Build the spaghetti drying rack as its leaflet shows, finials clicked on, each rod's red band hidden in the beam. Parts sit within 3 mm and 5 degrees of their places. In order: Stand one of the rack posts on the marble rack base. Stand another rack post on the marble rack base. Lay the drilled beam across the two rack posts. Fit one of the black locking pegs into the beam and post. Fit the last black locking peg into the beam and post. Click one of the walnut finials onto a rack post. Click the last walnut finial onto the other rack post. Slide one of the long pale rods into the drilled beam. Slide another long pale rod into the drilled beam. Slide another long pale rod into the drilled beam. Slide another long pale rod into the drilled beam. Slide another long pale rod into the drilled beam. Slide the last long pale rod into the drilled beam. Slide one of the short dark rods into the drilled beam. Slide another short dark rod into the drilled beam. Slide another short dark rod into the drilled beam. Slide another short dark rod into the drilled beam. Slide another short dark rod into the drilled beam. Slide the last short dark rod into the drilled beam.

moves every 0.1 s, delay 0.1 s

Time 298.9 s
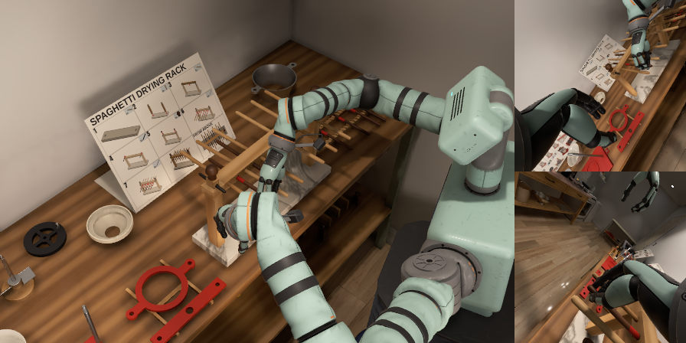C546 R505750475499599487442489419006t513534605i519553607m503551607e570729546 L488715414500600500557500418035t512484605i518437605m504437605e538700339

R491498509
R496499506
hold
hold
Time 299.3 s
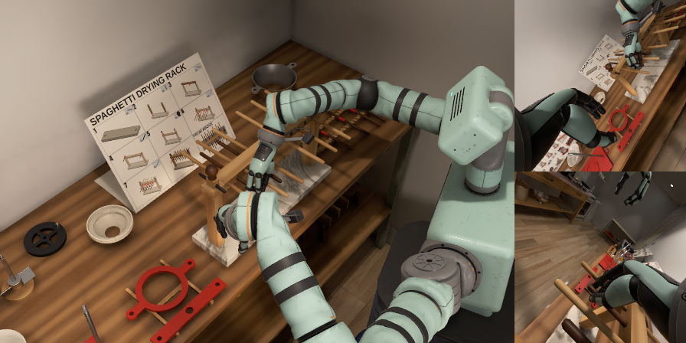C546 R501750478499599487442489419006t513534605i519553607m503551607e570729546 L489715414500600500557500418035t512484605i518437605m504437605e538700339

hold
Rt499502499i500498499m500498499
Rt501500500i500500501m500499500
Rt500499500i500501500m500501500
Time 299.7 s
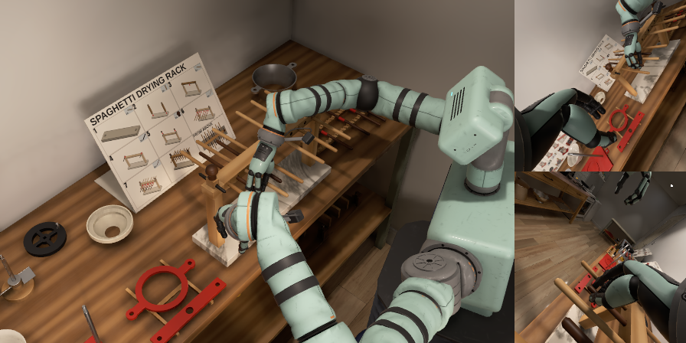C546 R501750478499599487442489419007t513533605i520553607m503551607e570729546 L489715414500600500557500418035t512484605i518437605m504437605e538700339

Rt500499500i500502500m500502500
Rt500498500i500503499m500503500
Rt500497500m500503500
Rt500493500i499503499m500504499
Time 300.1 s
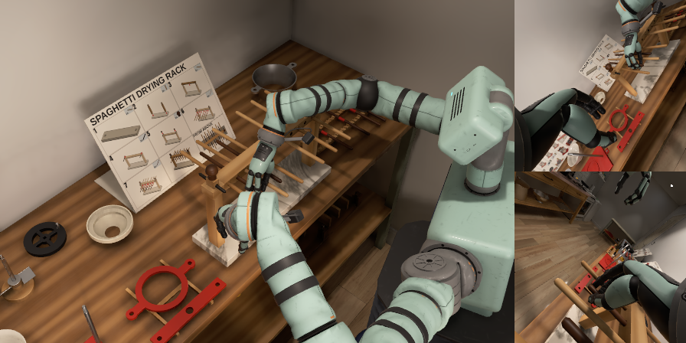C546 R501750478499599487442489419012t513531605i519556607m503554608e570729546 L489715414500600500557500418035t512484605i518437605m504437605e538700339

Ri499501499m501502498
Ri499499499m501500499
Ri499498499m500499499
R501492500
